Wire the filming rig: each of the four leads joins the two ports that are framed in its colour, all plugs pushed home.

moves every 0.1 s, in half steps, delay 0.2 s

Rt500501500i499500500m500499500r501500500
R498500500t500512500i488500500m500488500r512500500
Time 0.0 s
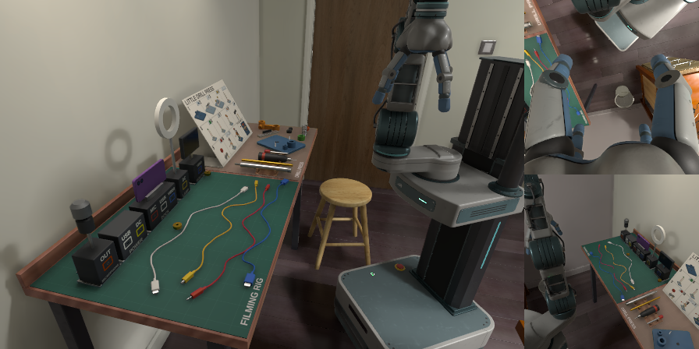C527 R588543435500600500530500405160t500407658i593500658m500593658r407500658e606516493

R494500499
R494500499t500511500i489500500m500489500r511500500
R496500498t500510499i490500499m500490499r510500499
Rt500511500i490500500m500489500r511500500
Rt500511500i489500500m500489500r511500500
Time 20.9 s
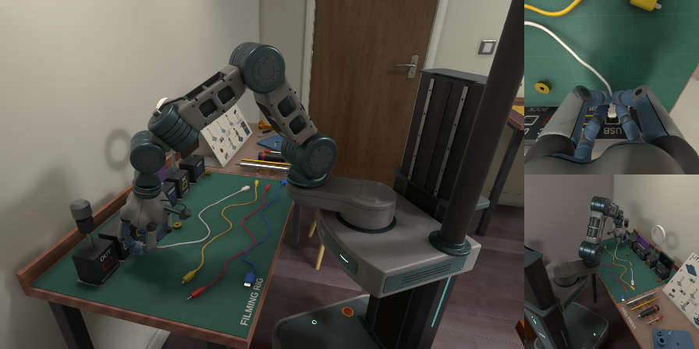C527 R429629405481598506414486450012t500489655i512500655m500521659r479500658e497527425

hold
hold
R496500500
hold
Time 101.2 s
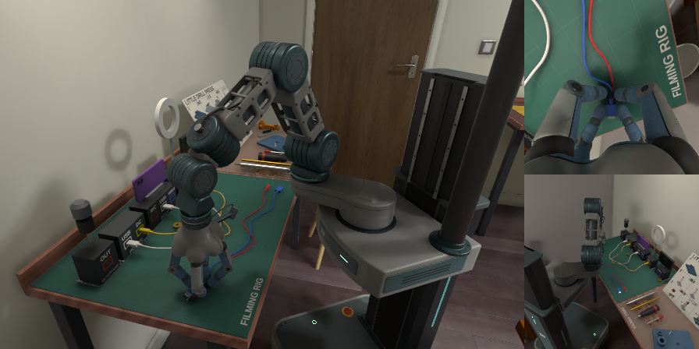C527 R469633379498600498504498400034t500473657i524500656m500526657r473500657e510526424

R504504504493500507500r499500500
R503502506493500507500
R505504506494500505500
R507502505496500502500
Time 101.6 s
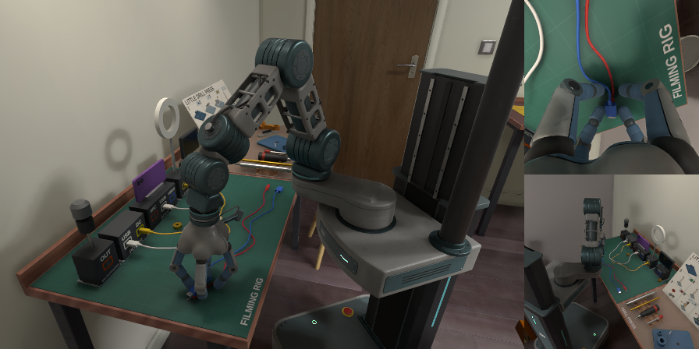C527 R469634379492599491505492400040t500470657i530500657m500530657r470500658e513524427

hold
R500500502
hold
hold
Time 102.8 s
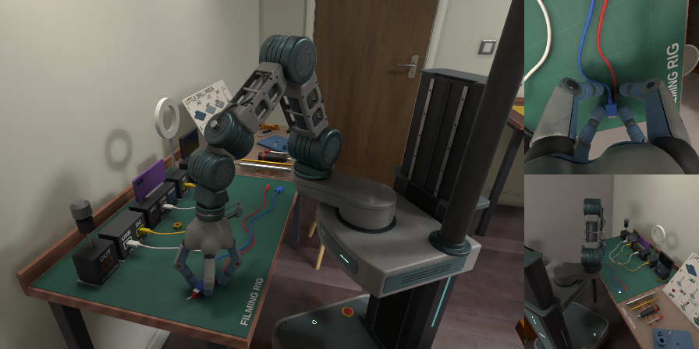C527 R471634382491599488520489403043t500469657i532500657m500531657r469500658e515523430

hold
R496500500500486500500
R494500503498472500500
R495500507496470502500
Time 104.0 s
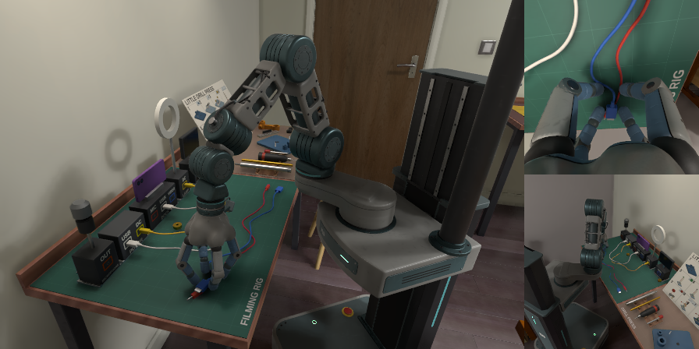C527 R471634385493598483543487410043t500469657i531500657m500531657r469500658e515523434

R502502504496504500500
R502502504t500512500i488500500m500488500r513500500
Ri489500500m500501499r500500499
Rt500505500i495500500
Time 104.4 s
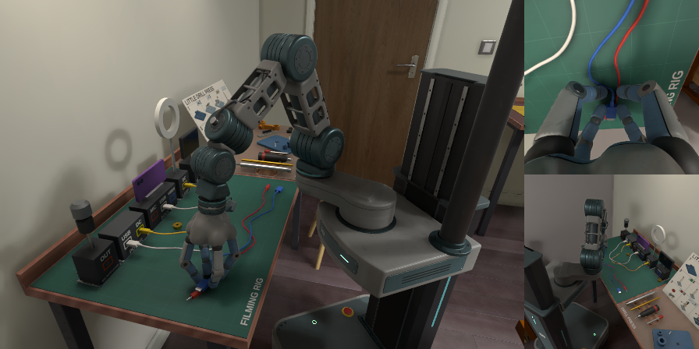C527 R471634386493598481541486410025t500480658i522500658m500524659r475500659e515523435

Rt500504500i495500500
Rt500503498i496500497m500489496r512500496
Rt500507495i487500492m500480492r521500492
Rt500512492i479500487m500472487r529500487
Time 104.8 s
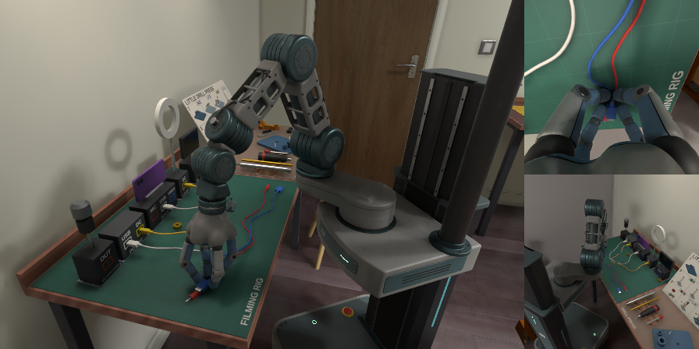C527 R471635386493598481541486410021t500485657i516500657m500526657r475500658e515523435

Rt500511493i481500488m500473486r529500485
Rt500508495i486500491
Rt500508496m500474487
Rt500504499i492500496m500480491r522500490
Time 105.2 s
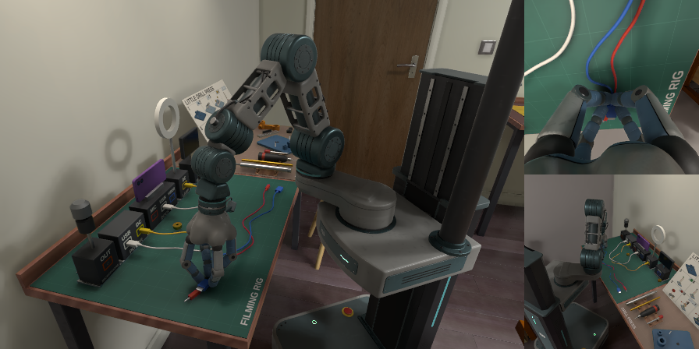C527 R471634386493598481541486410013t500490653i509500653m500522657r478500658e515523435

Rt500500501i498500499m500486494r516500493
R500498500t500497502i502500502m500490497r511500496
R500490500t500498501i501500501
R500482500i501500501m500490497r511500496
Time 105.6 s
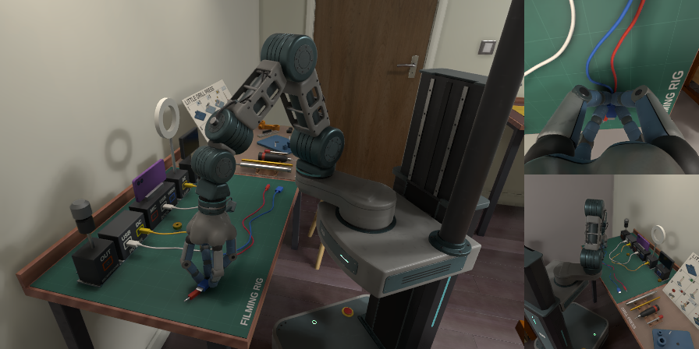C527 R471634386493598481541486410015t500488655i510500654m500523658r477500659e515523435

R500470500t500499500i502500500m500491496r509500496
R500468500t500501500i499500499m500489495r512500495
R500480500
R500494500
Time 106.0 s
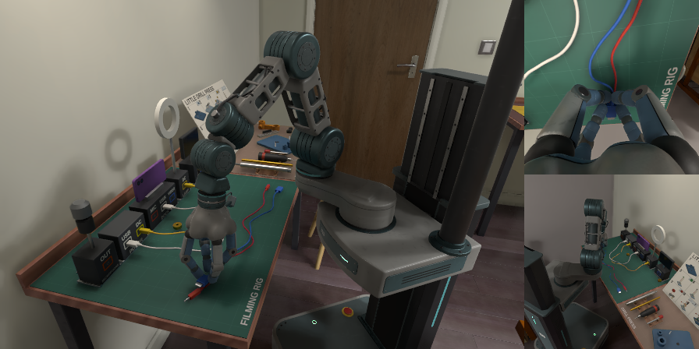C527 R471629386493598481541486410018t500486656i512500655m500523659r477500659e518521437

hold
hold
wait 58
R497500492502504500500
R492502485506508497500
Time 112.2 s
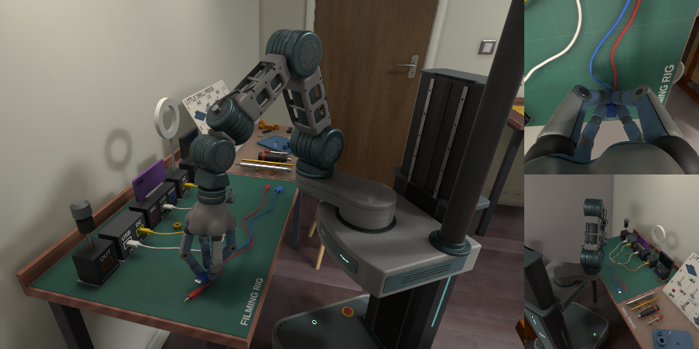C527 R471628386493598481541486410017t500487656i511500655m500523659r477500659e518521437

R486504477512512495500
R481506474513516495500
R481506470515520494500
R481506470515520492500
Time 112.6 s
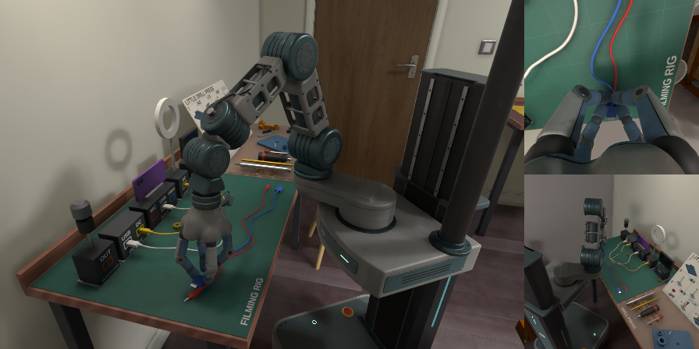C527 R469629382495599488533491406017t500487656i511500655m500523659r477500659e514523431

R485504473511516493500
R488504483510512495500
R498506496
R504510504502502500500t500500499
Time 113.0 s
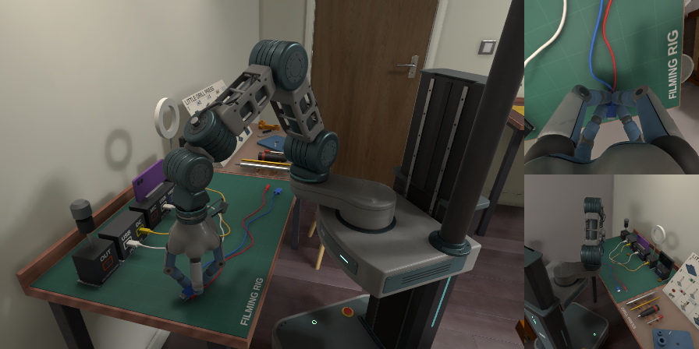C527 R465630377499600498521498402017t500487656i511500655m500523659r477500659e508526422

R507510511t500496500i504500500m500494496r507500496
R507508511t500488501i512500502m500501498r499500498
R505506508t500484502i518500503m500507499r493500499
Rt500486502i516500503m500507499r493500499
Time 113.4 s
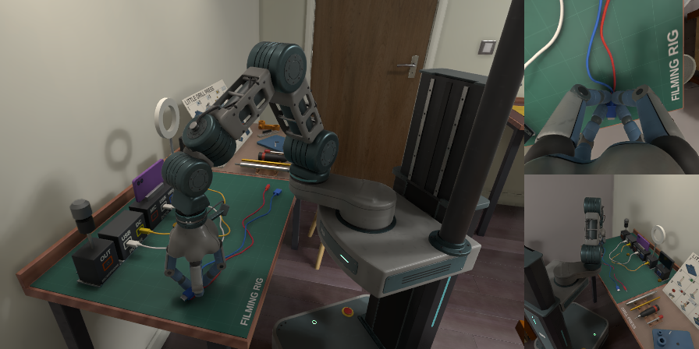C527 R467632378499600499520499402022t500483656i515500655m500524658r476500658e509526422

Rm500506500r494500500
Rm500503500r497500500
R498500502498490500500m500501500r499500500
R496502504496478502500
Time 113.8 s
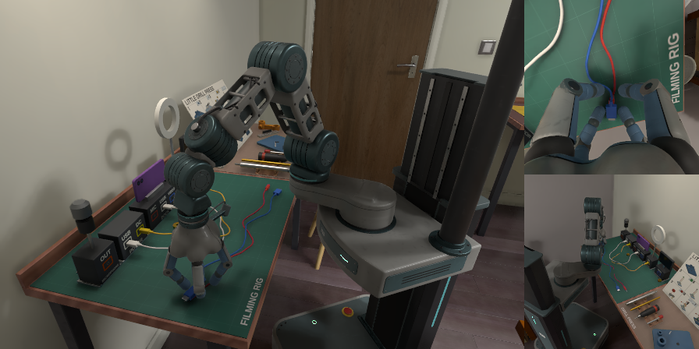C527 R467632379499600499520499402042t500470658i530500658m500531657r469500658e509526422

R497504506490476505500
R499506506485480508500
R501508506481486508500
R500508504483492508500
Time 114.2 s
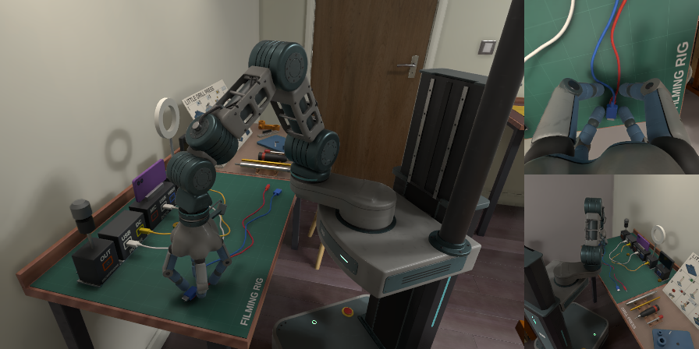C527 R466633379496600492535494406042t500469658i531500658m500531657r469500658e510525425

hold
R500500500496500500500
R500500498498500500500
R500500500e502504504
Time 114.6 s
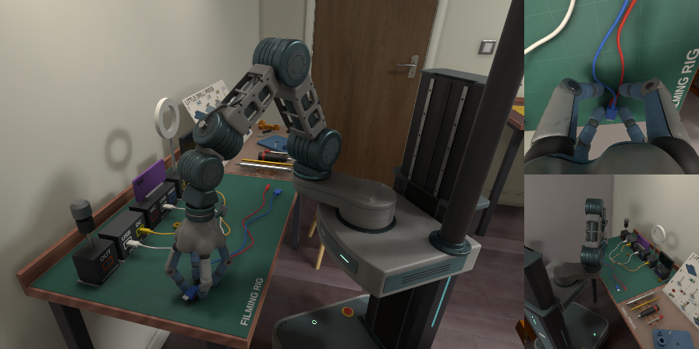C527 R466634380493599484538488408042t500469658i530500658m500531657r469500658e511525429

Re502506504
hold
hold
hold
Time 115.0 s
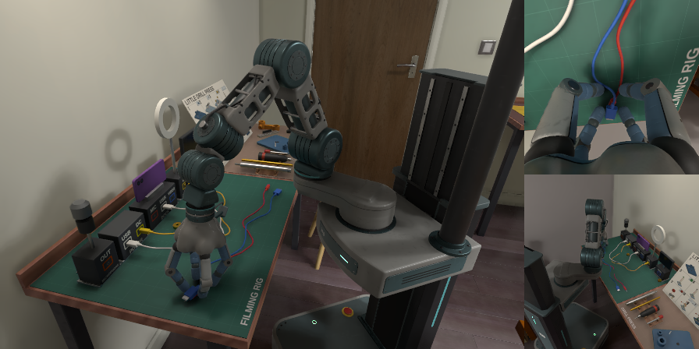C527 R466634380493598484538488409042t500469658i530500658m500531657r469500658e511525430

R502502500500510500500t500510500i490500500m500491500r510500500
R502502498500516500500t500512500i488500500m500488500r512500500
R502500496500512500500t500513500i487500500m500488500r512500500
Rt500503499i495500498m500495498r506500498
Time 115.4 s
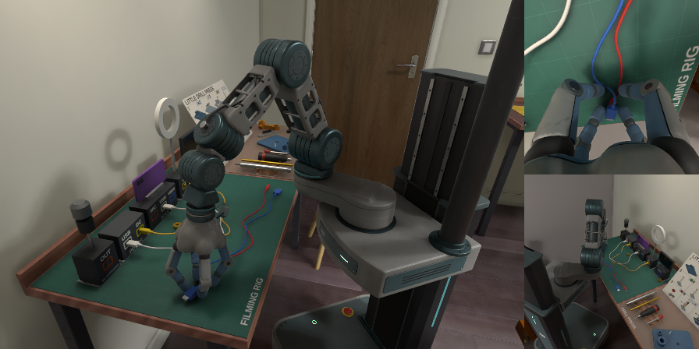C527 R466634380492598484533488406030t500476658i525500658m500526658r474500658e512525429

R502502500t500509495i486500493m500484492r518500492
Rt500514493i478500488m500474487r528500486
Rt500516492i477500487m500471485r530500484
Rt500511495m500472486
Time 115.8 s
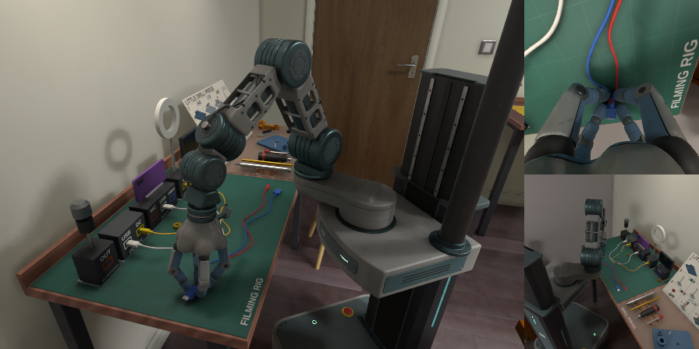C527 R467634379492598484531488406017t500487654i514500655m500523658r476500659e512525429

Ri483500490
hold
hold
R500494500
R500484500
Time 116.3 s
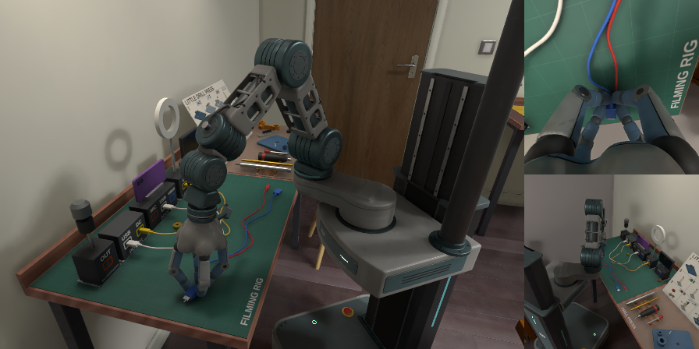C527 R467634379492598484531487406014t500489654i512500654m500522658r476500659e512525429

R498472500
R500466500
R500476500
hold
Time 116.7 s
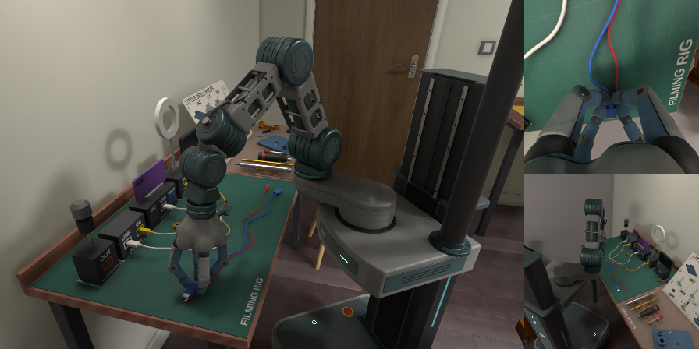C527 R466630379492598484531488406014t500489654i512500654m500522658r476500659e514523431

hold
hold
hold
R499484510500508500500
R496464521500516500500
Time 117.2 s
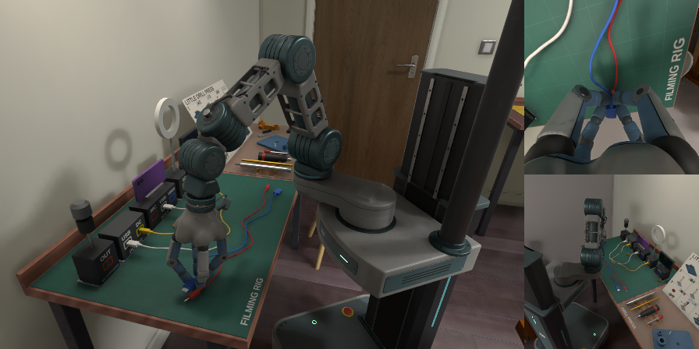C527 R467628379492598484531488406014t500489654i512500654m500522658r476500659e514523431

R496440535500526500500
R493428545500532500500
R490426555500536500500
R488434562500536500500
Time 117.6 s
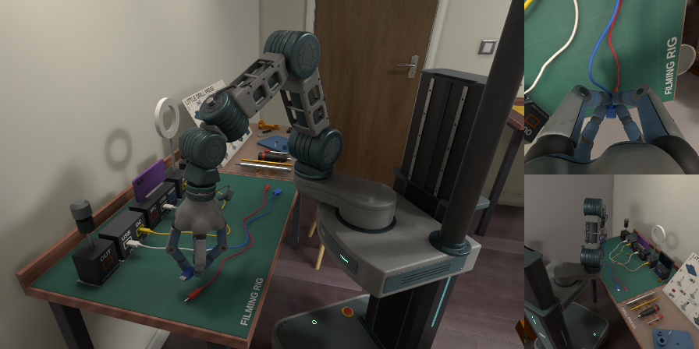C527 R466619384489598485518487402014t500489654i512500654m500522658r476500659e520520438

R487450570498536500500
R486464578500538500500
R485480586500538500500
R484490592500536500500
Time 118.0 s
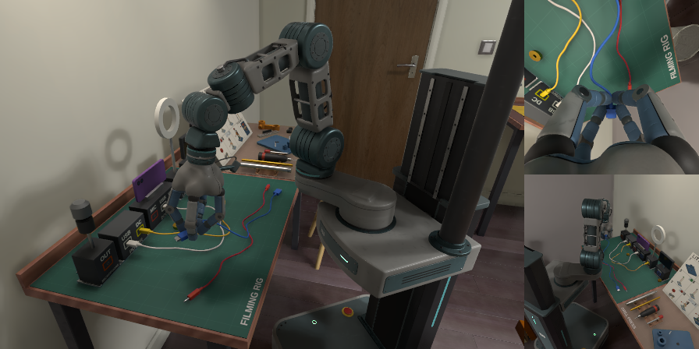C527 R463606399486598488491486401014t500489654i512500654m500522658r476500659e528517447

R482498596500536502500
R482500598500538502500
R482500596500538500500
R484504596500536500500
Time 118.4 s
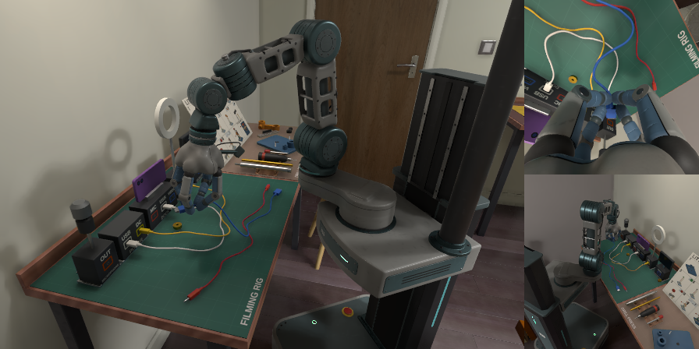C527 R459605418482598492465486408014t500489654i512500654m500522658r476500659e533516454

R484514590502536500500
R485524584502536502500
R486540576500538502500
R489554568500538502500e479510512
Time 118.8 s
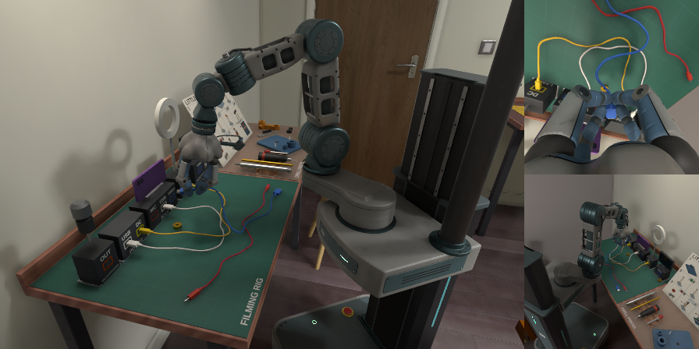C527 R456606438481598497441486420014t500490654i512500654m500523658r476500659e533517458

R490568557500536502500e469514509
R491572547500534502500e462514504
R494562535502526500500e466512502
R497544525502518500500
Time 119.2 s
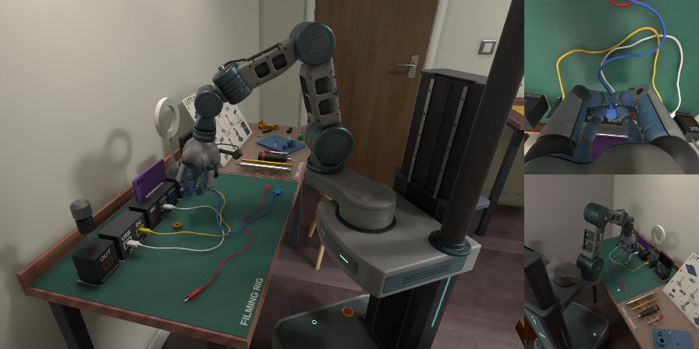C527 R454619452480598502422485439014t500490654i512500654m500523658r476500659e527519459

R500522514500510502500
hold
hold
hold
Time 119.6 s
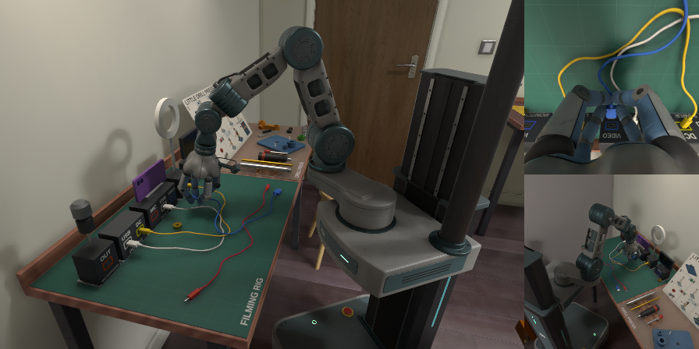C527 R453627457480598505415485449014t500490654i512500654m500523658r476500659e524520460

hold
hold
R484504502
R470508505500500498500
R462510506
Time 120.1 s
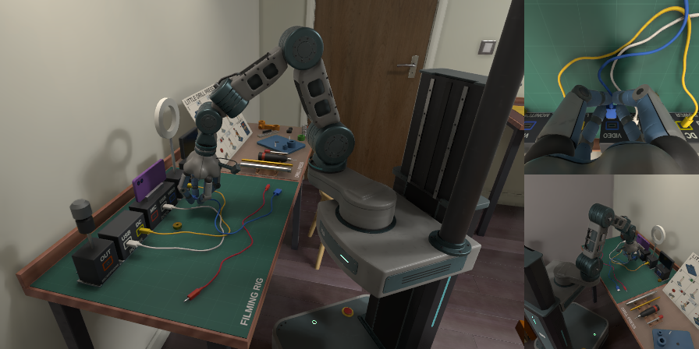C527 R453627457480598505415485449014t500490654i512500654m500523658r476500659e523521460

R465508508
R473504507500500500500
R480502504
R484500502
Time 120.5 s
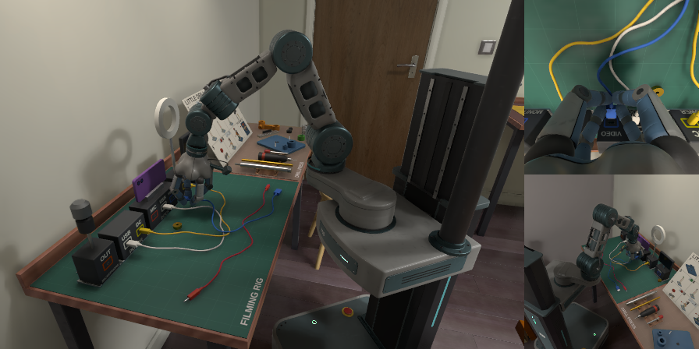C527 R445629458481598505415486449014t500490654i512500654m500523658r476500659e516523459

R486500503
R488500503
R490500503
R490498503
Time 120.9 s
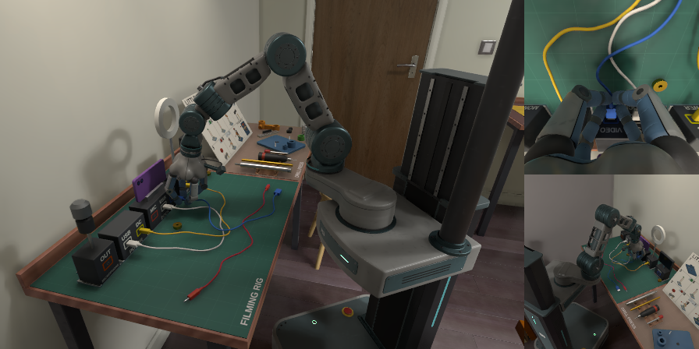C527 R442629459481598505415486449014t500490654i512500654m500522658r476500659e514524459

hold
hold
hold
R488500503t500515490i473500481m500462476r541500474
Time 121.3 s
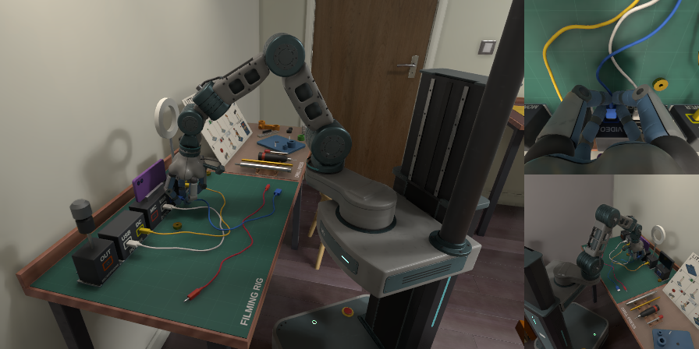C527 R442629459481598505415487448014t500490654i512500654m500522658r476500659e514524459

R484500504t500521485i465500472m500454466r549500464
R482500504500500504500t500521485i464500471m500454465r549500463
R480500504i465500471
R476500505
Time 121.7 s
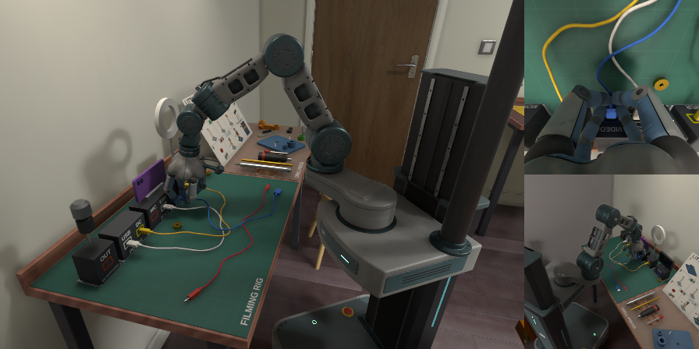C527 R441629459482598505415487448011t500491653i511500654m500522658r477500658e513525459

R474498505500502504500
hold
hold
hold
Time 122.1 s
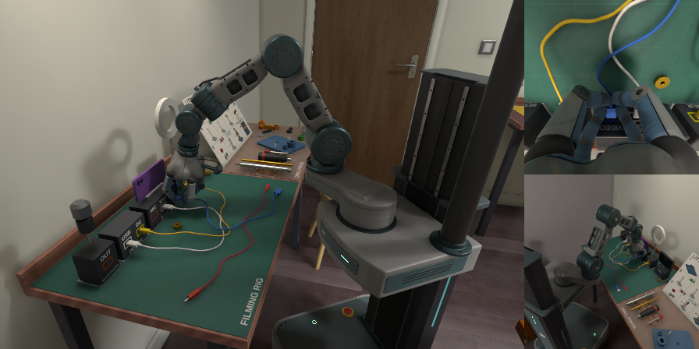C527 R440629459481598505415487449011t500491653i511500653m500521658r477500658e512525459

R486500503
R492500503
R496500500
R500500500
R500500500
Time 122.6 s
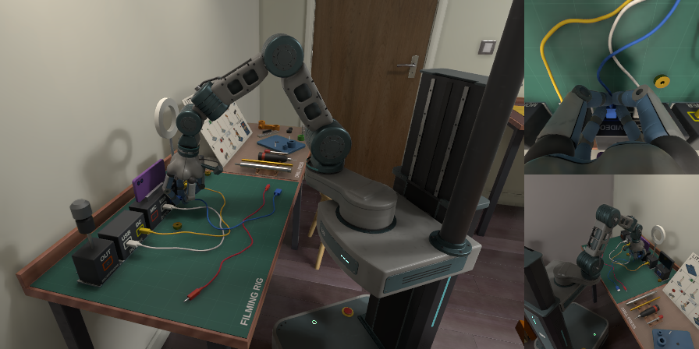C527 R441629459480598505415486449011t500491653i511500653m500522658r476500658e513525459

R500500500
hold
hold
R502500500
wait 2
R504500500t500517488i469500475m500458469r545500467
R506500497t500503497i487500491m500475485r528500484
Rt500486503i510500501m500498497r504500496
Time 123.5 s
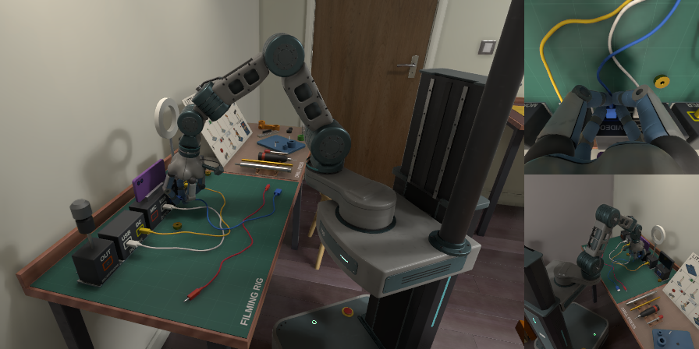C527 R441629459480598506415485449012t500491653i511500653m500522658r476500659e514524459

R508498497t500480505i519500504m500507500r495500499
R518482496500498498500t500478505i520500504m500508499r494500498
R527464493500500496500t500487503i516500504m500507500
R533458492497500494500t500497501i506500502m500504500
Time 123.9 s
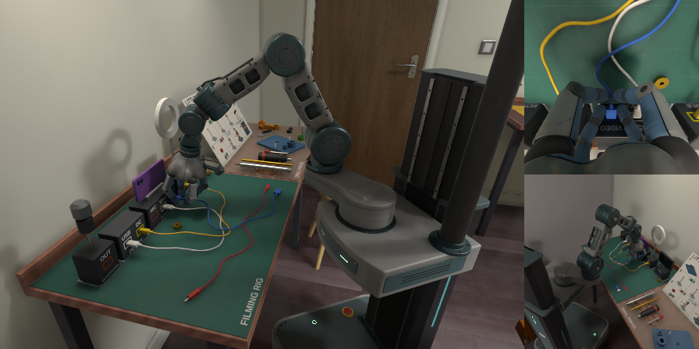C527 R442628459480598505415486449035t500473657i525500656m500527657r472500658e515523459

R533464490i500500501m500501500r500500501
R522480496i498500500m500499500r501500501
R508492497500500498500
hold
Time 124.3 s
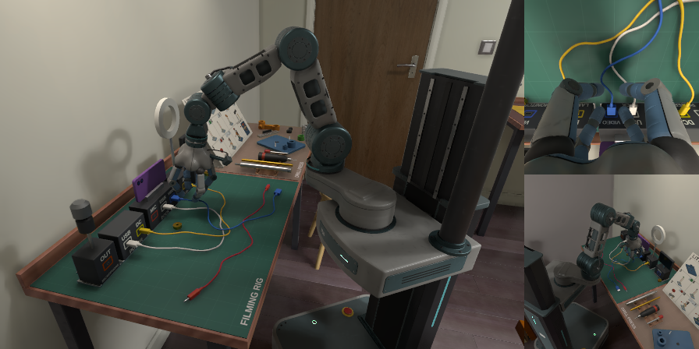C527 R449620457482598504415487449042t500470658i530500658m500531657r470500657e523520460

Rm500499500
R500498502500502500500t500498500i501500500m500501500r498500500
R504490504500508500500
R511482505500516498500
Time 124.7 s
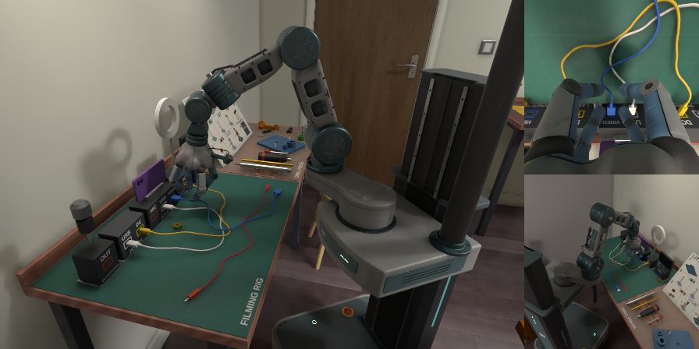C527 R449620457483598504415488449041t500470658i530500658m500530657r470500658e522520459

R523478508500526498500m500501500
R534478513498534496500
R544484515498538496500
R548490519498540496500
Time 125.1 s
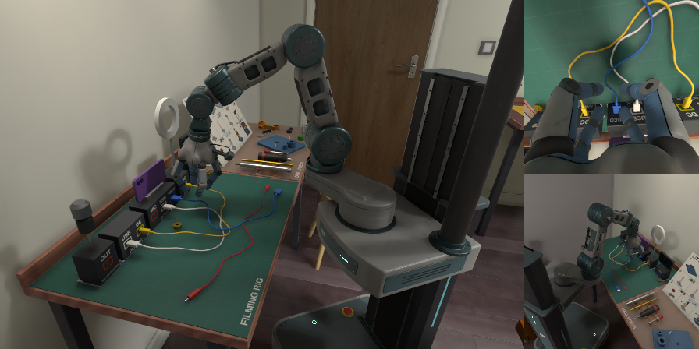C527 R453616459486599506407489465044t500468658i531500658m500531657r469500658e527519460

R550496519498538496500
R550496519497538494500
R552498519497538494500
R552500519498538496500
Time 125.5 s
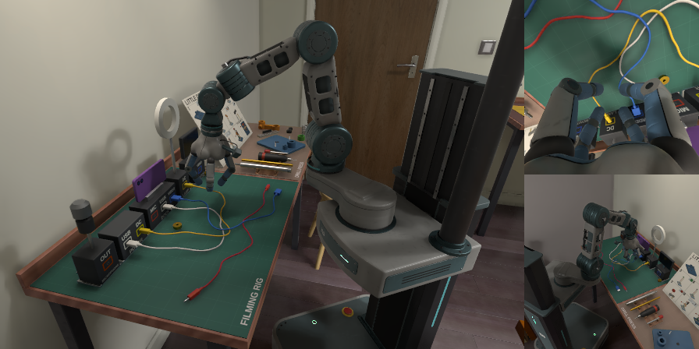C527 R464614463490599508401491493044t500468658i531500658m500531657r469500658e534517461

R552500521498538496500
R552500521496540496500
R550500521496540498500
R552500521496538498500
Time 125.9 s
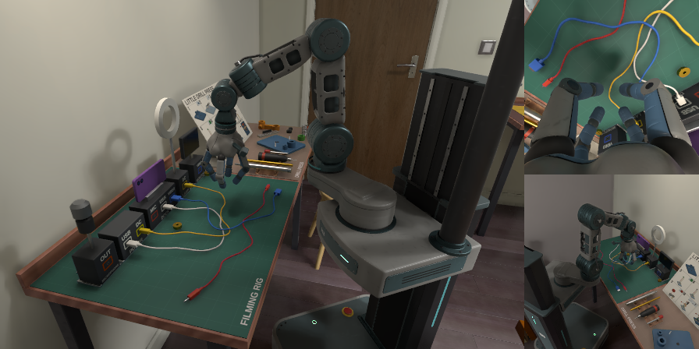C527 R475614467495600508403493522044t500468658i531500658m500531657r469500658e542516463

R552500521496538496500
R552500521496538496500
R552500521496538498500e543502511
R552500521496538498500
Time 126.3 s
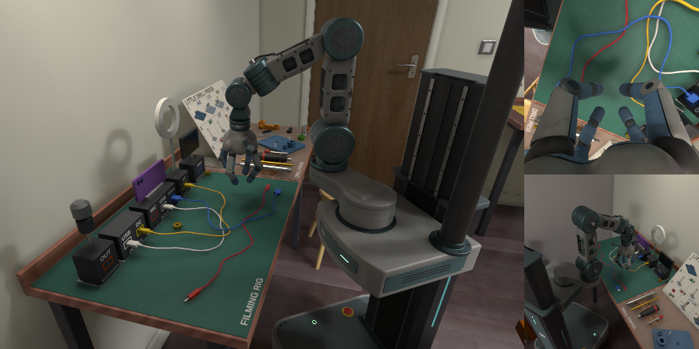C527 R486615472498600506413495549044t500468658i531500658m500531657r469500658e551515464

R552504521496540498500
R548508519496540498500
R546510517496538500500e537500508
R544514517496538500500e534500513
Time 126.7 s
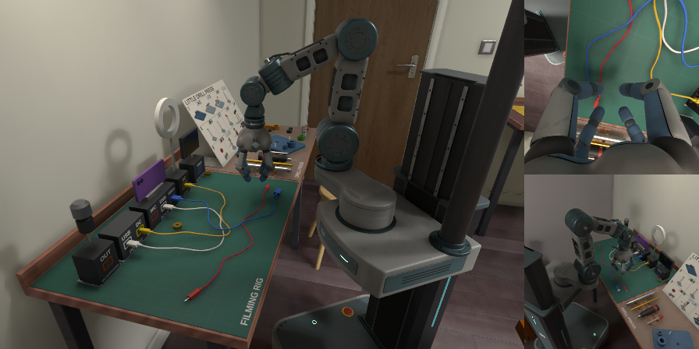C527 R497615476500600503431498572044t500468658i531500658m500531657r469500658e560516466

R542522516494538501500e526500513
R536528514494538501500e517498512
R534536513496538500500e507498511
R529542511496536500500e501500510
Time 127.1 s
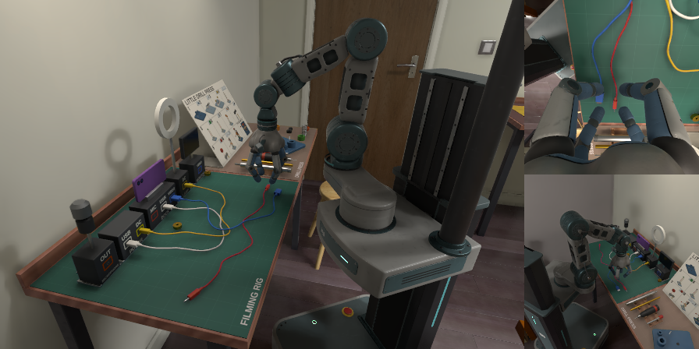C527 R506620479500600500454500589044t500468658i531500658m500531657r469500658e566516468

R521536508496528502500e497502508
R515524506498520502500
R506512503
R502504500500504500500
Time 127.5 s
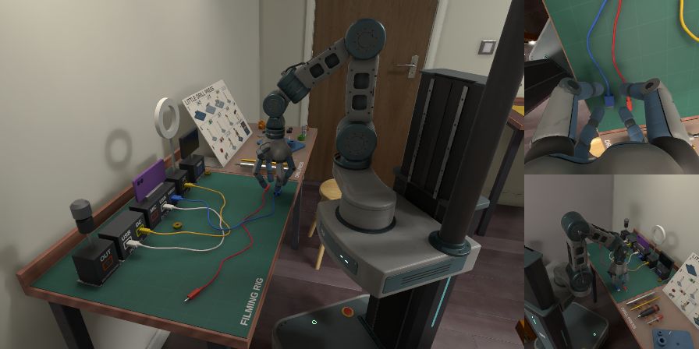C527 R511627481499600498474502596044t500468658i531500658m500531657r469500658e566516470

hold
hold
R500506500500492500500
R502512498500484500500
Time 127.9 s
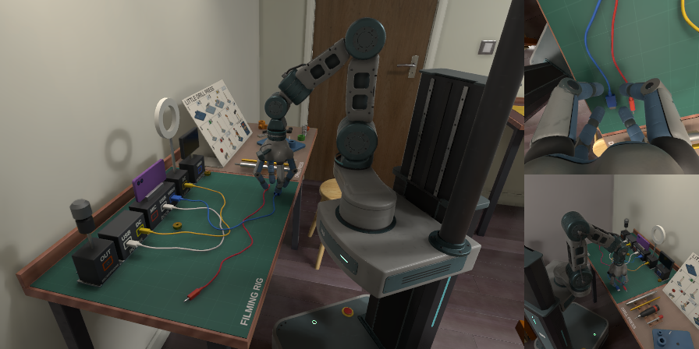C527 R511628481499600498475502597044t500468658i531500658m500531657r469500658e566516470

R504520496500478500500
R504524496500478500500e487506507
R502528498500486500500e485508510
R502528500500494500500t500507500i493500500m500494500r507500500e485510508
